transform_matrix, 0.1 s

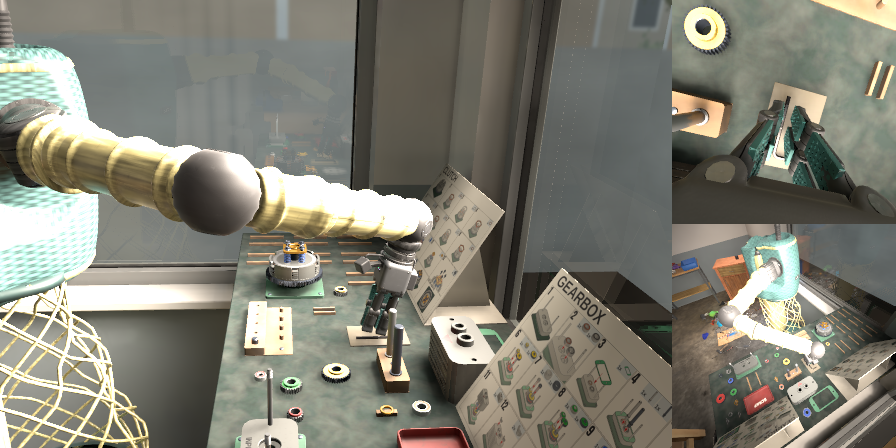R 605 -578 42, -22 12 -97, 49 87 -1, 13. Base. Camera -70 -1436 640, 52 79 -33, 84 -54 3
matrix: -0.844 0.489 -0.223 0.605 0.474 0.873 0.119 -0.578 0.252 -0.005 -0.968 0.042; gripper: 0.013
base: 0.000 0.000 0.000

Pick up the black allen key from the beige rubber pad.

matrix: -0.850 0.477 -0.225 0.607 0.463 0.879 0.116 -0.579 0.253 -0.005 -0.967 0.030
